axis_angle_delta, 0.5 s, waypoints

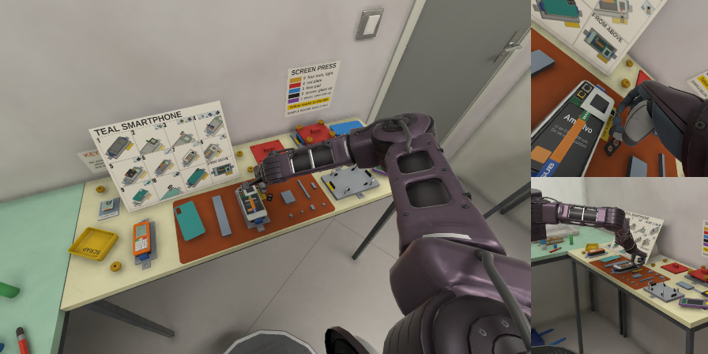R 555 -169 19, -2 3 -100, 100 -5 -2, 3, tips 14 27 90, 15 47 93, 5 38 53, -9 36 47, -18 35 43. Base. Head -20 49. Camera 125 -30 585, 62 -23 -75, -34 -94 0

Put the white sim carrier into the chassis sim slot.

position: -0.1 -0.3 0.1; rotation: 0.02 0.02 1.00 5.1; gripper: 0.0; thumb: 0.1 0.5 -0.2; index: 0.1 -0.6 -0.4; middle: 0.0 0.0 0.0; ring: 0.1 -0.1 0.1; little: 0.1 -0.1 0.1
base: 0.0 0.0 0.0
